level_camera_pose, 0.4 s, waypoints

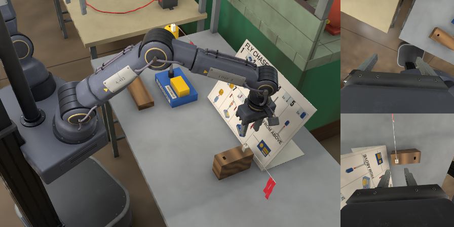R 267 903 769, -2 100 5, -91 0 -41, 40. L -394 816 1376, 0 100 0, 69 0 -72, 110. Base. Camera 1109, 1 73 68, 100 -1 0
R567726442498600505409500459040 L402704594500600500569500428110 B500500500

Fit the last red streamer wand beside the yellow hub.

R567737441498600505409500459040
